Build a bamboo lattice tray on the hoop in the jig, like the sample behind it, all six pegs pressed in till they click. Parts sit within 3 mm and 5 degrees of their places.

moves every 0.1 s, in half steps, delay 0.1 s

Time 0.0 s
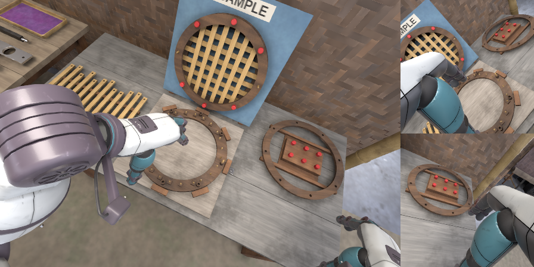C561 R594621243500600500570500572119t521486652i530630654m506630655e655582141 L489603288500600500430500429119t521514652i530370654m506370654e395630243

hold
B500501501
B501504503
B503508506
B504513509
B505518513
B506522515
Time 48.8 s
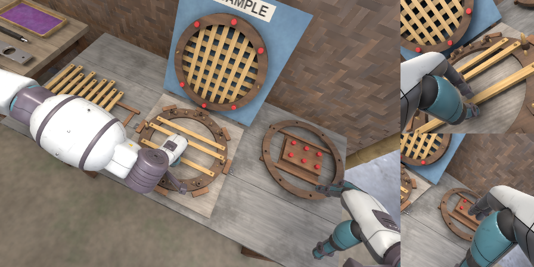C561 R583610257500600500538500593119t521486652i530630654m506630655e622601138 L499669314502600509461509408000t529454654i532422658m507450580e382587322

Lt507509500i497494500
Lt500505500i499494500
Lt496499500i501494500
Lt494497500i502497500
Lt496496499i501500499
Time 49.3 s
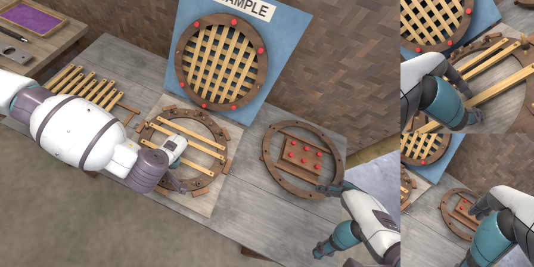C561 R583610257500600500538500593119t521486652i530630654m506630655e622601138 L499669314502600509461509408012t532463654i529412658m507450580e382587322

Li500502499
Li500503499
Li500504499
Li500504499
Li500503499
L500496500i500502499
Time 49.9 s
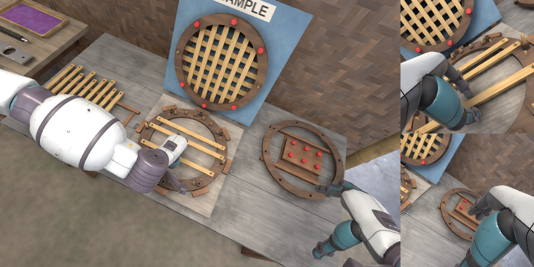C561 R583610257500600500538500593119t521486652i530630654m506630655e622601138 L499669314502600509461509408006t529460653i530417656m507450580e382587322

L500478500500502500500i500502499e493484496
L498456499500506500500e482470490
L492440504500518500500e456468482
L484438510500530500500e429472473
L469450519498538499500e405486463
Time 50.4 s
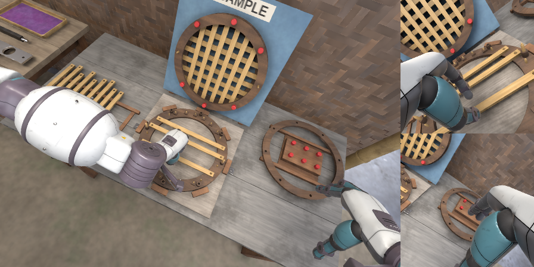C561 R583610257500600500538500593119t521486652i530630654m506630655e622600138 L498659315503600509453509412005t529460653i530419655m507450580e378582320

L453464529498540499500e388502456
L437480539498538499500e378514448
L429494544498538499500e377526444
L424502547498540499500e383532439
L421502548498540499500e398528438
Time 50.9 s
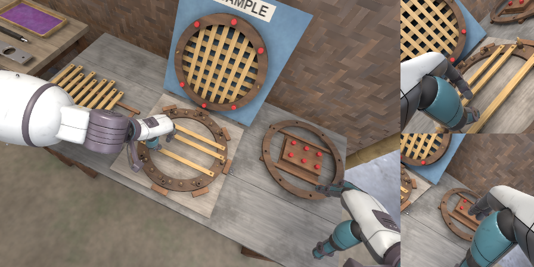C561 R583610257500600500538500593119t521486652i530630654m506630655e622601138 L484653323505600507426509433005t529460653i530419655m507450580e351583309

L421502550496538499500e406524438
L423502551496538499500
L423502551498538499500
L423502549498538499500
L423502549498538499500
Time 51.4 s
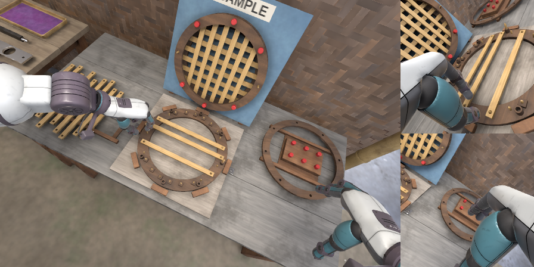C561 R583610257500600500538500593119t521486652i530630654m506630655e622601138 L465653336507600504408508462005t529460653i530419655m507450580e329590295

L423502549498538499500e471522474
L421504548498538499500e479520481
L423502549498538499500e489518490
L424502547497538501500e498514499
L426504548499540502500e504508506
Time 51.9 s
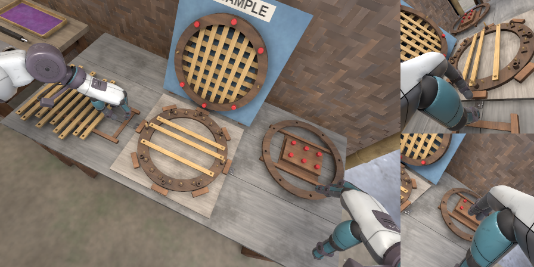C561 R583610257500600500538500593119t521486652i530630654m506630655e622601138 L445654348509600501401509495005t529460653i530419655m507450580e321596288

L432508543499540502500
L439516539497538501500
L450526532497536503500
L460538527499536504500
L474542517499530504500
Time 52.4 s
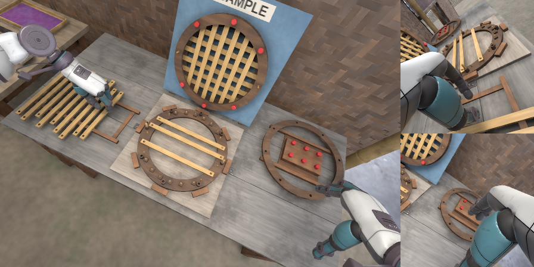C561 R582610257500600500538500593119t521486652i530630654m506630655e622601138 L429657358510600498405510528005t529460653i530419655m507450580e323599291

L487536508499522504500
L497522503e516498516
L500510500499504502500e505494504
hold
hold
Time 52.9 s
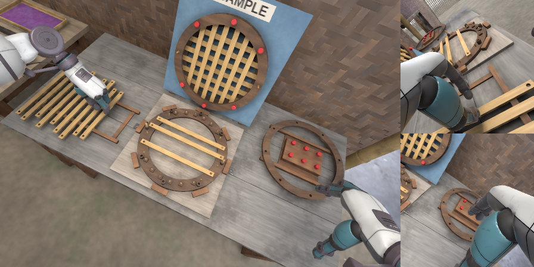C561 R583610257500600500538500593119t521486652i530630654m506630655e622600138 L427663360508600496409509541005t529460653i530419655m507450580e327600295

L497512501
L497522501
L497528501
L503526499
L510516495
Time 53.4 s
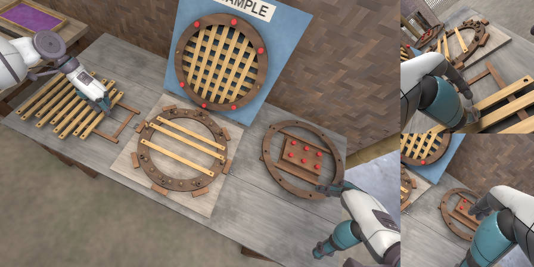C561 R583610257500600500538500593119t521486652i530630654m506630655e622600138 L426668360508600496409509541005t529460653i530419655m507450580e327601295

L515508492
L512504495
L502508501
L497510503
L496512501
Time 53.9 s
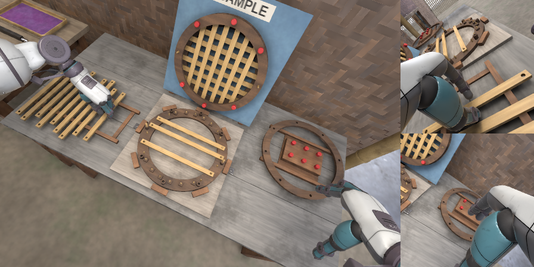C561 R583610257500600500538500593119t521486652i530630654m506630655e622600138 L428670359508600496409509541005t529460653i530419655m507450580e328602296

L498510499
hold
hold
hold
Lt500493500i501506500
hold
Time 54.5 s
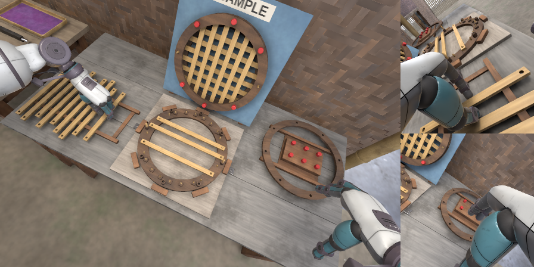C561 R583610257500600500538500593119t521486652i530630654m506630655e622600138 L428672359508600496409509541005t529460653i530420655m507450580e328603296

Li500506500
Lt499493500i499506500
L500500500t499490498
Lt500486497
Lt502486496
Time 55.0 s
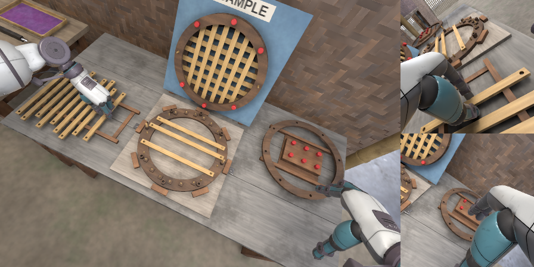C561 R583610257500600500538500593119t521486652i530630654m506630655e622600138 L428671359508600496409509541000t528455655i530422657m507450580e328603296

Lt502489497i500508499
Lt502493498
hold
hold
L500482500500498500500
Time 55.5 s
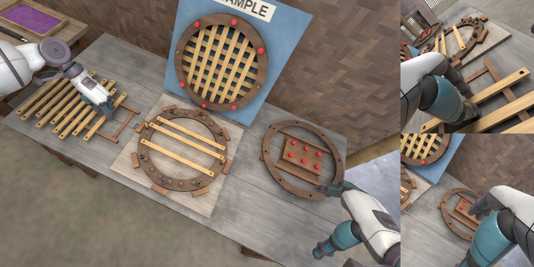C561 R583610257500600500538500593119t521486652i530630654m506630655e622600138 L428671359508600496409509541000t529454654i530421658m507450580e328603296

L500460500500494500500e494482494
L504440501500482500500
L509434499500470500500
L518440497500462500500
L528450497500460500500
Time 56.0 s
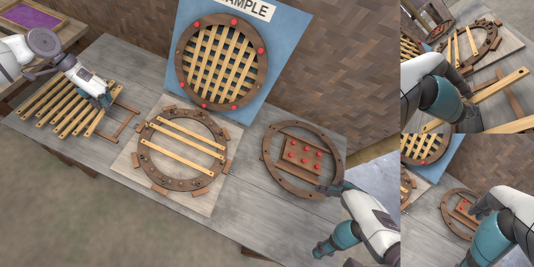C561 R583610257500600500538500593119t521486652i530630654m506630655e622601138 L429659359508600497404509526000t529454655i530421658m507450580e325600293

L542466494501460498500
L554476494501460498500e496484492
L568488492501460498500e504480501
L576494491503460499500e513480511
L579500490503460499500e522478517
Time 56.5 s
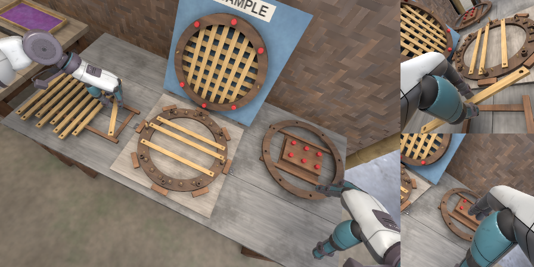C561 R582610257500600500538500593119t521486652i530630654m506630655e622600138 L442653357509600500401509491000t529454655i530421658m507450580e323596290

L580500492501460498500
L580500492501460498500
L579502490503460499500
L581500490503460499500e547480536
L581500490502460501500e552482540
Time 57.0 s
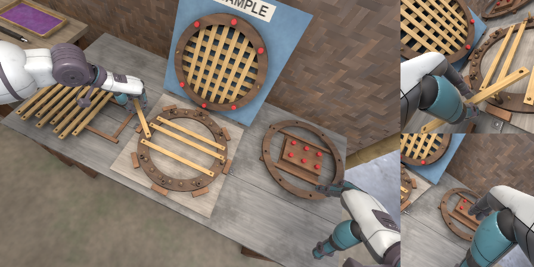C561 R583610257500600500538500593119t521486652i530630654m506630655e622600138 L463653355508600503410509456000t529454655i530421658m507450580e330589296

L583500491502460501500
L580502492502460501500
L582500493503460499500
L580502492503460499500e588478547
L581502490502460501500e594478547
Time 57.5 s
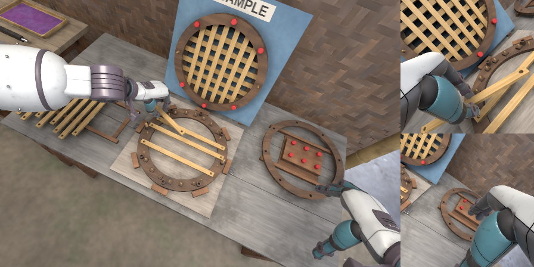C561 R583610257500600500538500593119t521486652i530630654m506630655e622601138 L483652353507600505432509428000t529454655i530421658m507450580e347584307

L581500490502460501500e605474544
L583502491502460501500
L585504491502464501500
L588520493501478503500e615496535
L585538491501492503500e602506529
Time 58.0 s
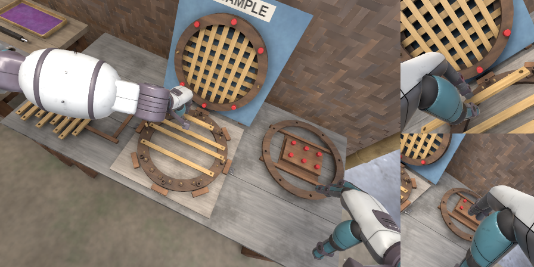C561 R583610257500600500538500593119t521486652i530630654m506630655e622601138 L504653351506600507459509409000t529454655i530421658m507450580e373579318

L557550493e567516519
L527550496e532522512
L504532499
hold
L500502500
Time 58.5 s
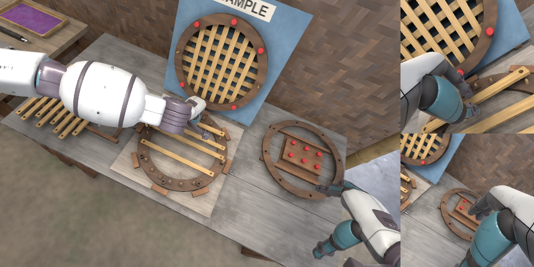C561 R582610257500600500538500593119t521486652i530630654m506630655e622600138 L514663350504600507460509409000t529454655i530421658m507450580e389582322

hold
hold
hold
L499502497
L500504494501502503500
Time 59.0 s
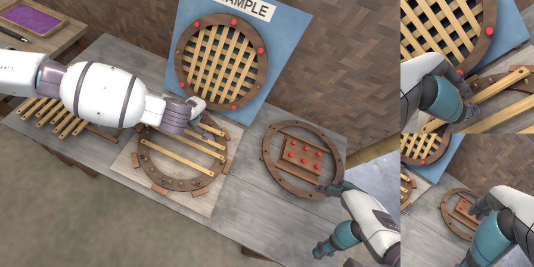C561 R583610257500600500538500593119t521486652i530630654m506630655e622600138 L514663350505600508460509409000t529454655i530421658m507450580e389583322

L502510494501504503500
L503514499
L500516500
L500514500
L500512500
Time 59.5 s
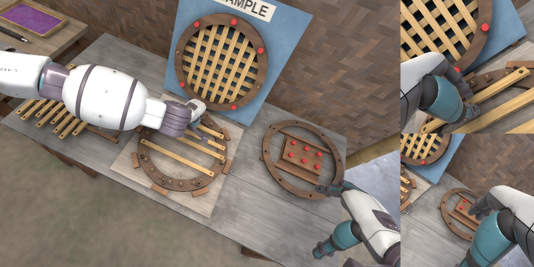C561 R583610257500600500538500593119t521486652i530630654m506630655e622600138 L515666349504600508459509409000t529454655i530421658m507450580e389584323

L500510500
L500506500
hold
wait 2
Lt503510500i499494500
Lt506509500i498494500
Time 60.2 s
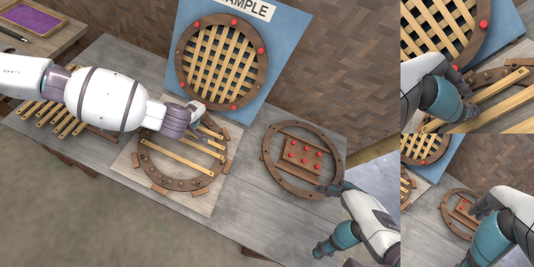C561 R583610257500600500538500593119t521486652i530630654m506630655e622600138 L515668349504600508459509409000t529454655i530421658m507450580e390586323

Lt507509500i498494500
Lt505514501i500494500
Lt500516502
Lt495516502i501498500
L499502496t491512502i501501499
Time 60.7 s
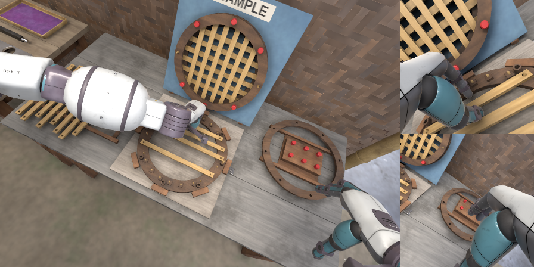C561 R583610257500600500538500593119t521486652i530630654m506630655e622600138 L515667349504600508459509409010t535462654i529413658m507450580e389585323

Lt487510502i501502499
Lt486507502i500502499
Lt488506502i500504499
Lt495508502i500504499
Lt504509502i500503499
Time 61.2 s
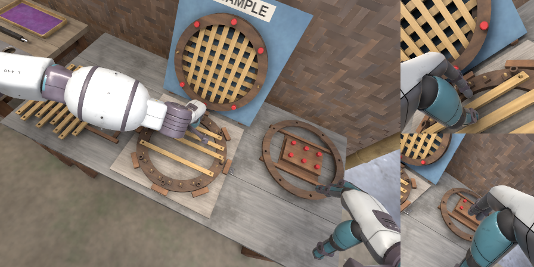C561 R583610257500600500538500593119t521486652i530630654m506630655e622600138 L515667349504600508459509409009t523462655i530415656m507450580e390585323

L497500497t509510501i500502499
Re498500499 L497482497500502500500t511510500e495484496
L497458495500508500500t513510500e488474492
L489440496500518500500t512510499e463468486
L472438502500530500500t505502499
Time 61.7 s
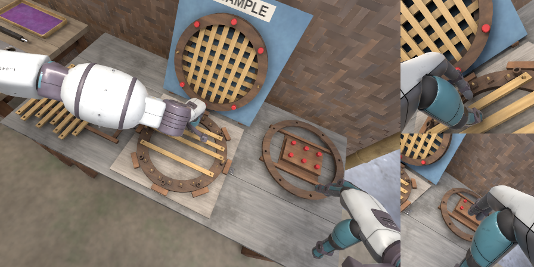C561 R583610257500600500538500593119t521486652i530630654m506630655e622600138 L514664349504600508457509410013t533468656i530419655m507450580e388583322

L449454509500536500500t495493499
L429474513498538499500t491490499
L414490514498538499500t492491499e388512464
L405496516498538499500t495494499e388514458
L401500514498538499500e393514453
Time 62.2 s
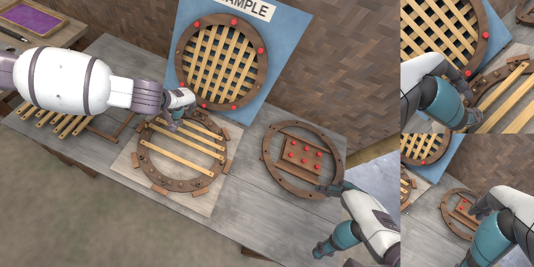C561 R583610257500600500538500593119t521486652i530630654m506630655e622600138 L501654351505600507432509427008t531463654i530419655m507450580e367581316

L401504514498538499500e398524452
Re501500503 L400502516498538499500e406526451
L400502516498538499500e419528453
L401504514498538499500
L403500515498538499500
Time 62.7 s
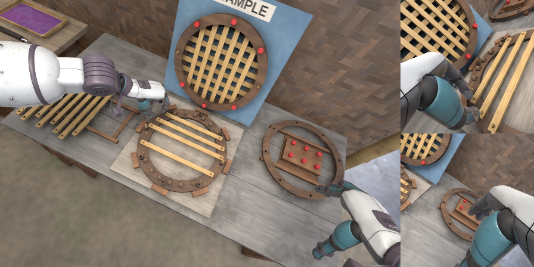C561 R582610257500600500538500593119t521486652i530630654m506630655e622601138 L476654354508600505412509454005t529460654i530419655m507450580e341586304

L400502516497538501500
L401504514497538501500e453530464
L401504514497538501500
L403502515497538501500
L402502517497540501500
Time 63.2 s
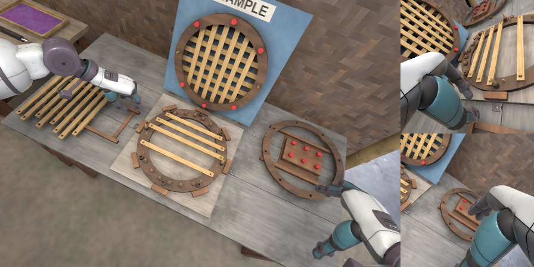C561 R583610257500600500538500593119t521486652i530630654m506630655e622600138 L451654358509600503401509486005t529460654i530419655m507450580e327595294

L402504517497540501500e480516483
L407508514497538501500e489506490
L417512511497538501500
L432524510497538501500
L444536509499534504500
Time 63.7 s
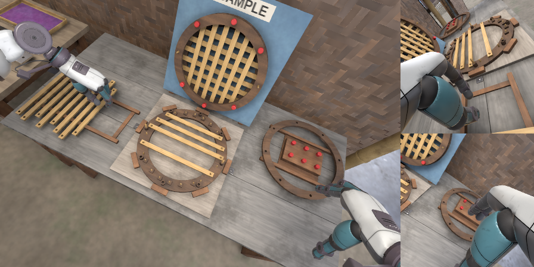C561 R582610257500600500538500593119t521486652i530630654m506630655e622601138 L427655361510600499402510520005t529460654i530419655m507450580e322600290

L464544507499528504500
L482540505499522504500
L494526500
L498510499499504502500
hold
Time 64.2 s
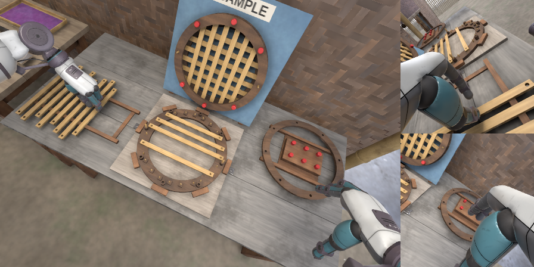C561 R583610257500600500538500593119t521486652i530630654m506630655e622601138 L419664363508600497409509541005t529460654i530419655m507450580e324603293

hold
L501508503
L503516505
L501524504
L501524503
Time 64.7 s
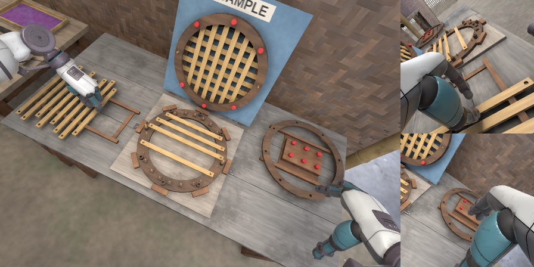C561 R583610257500600500538500593119t521486652i530630654m506630655e622601138 L419666363508600497409508541005t529460654i530419655m507450580e325603293

L509516497e503498503
L517506493e502494501
L513504494
L501510498
L496514501
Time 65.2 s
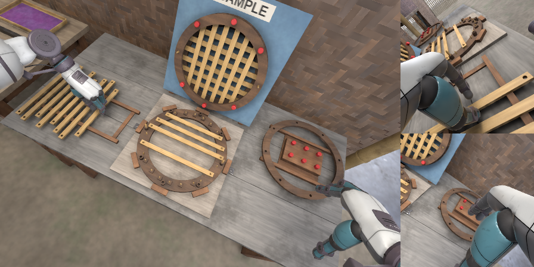C561 R583610257500600500538500593119t521486652i530630654m506630655e622600138 L421669362508600497409508541005t529460654i530419655m507450580e326603294

L497512503
L499508502
hold
hold
hold
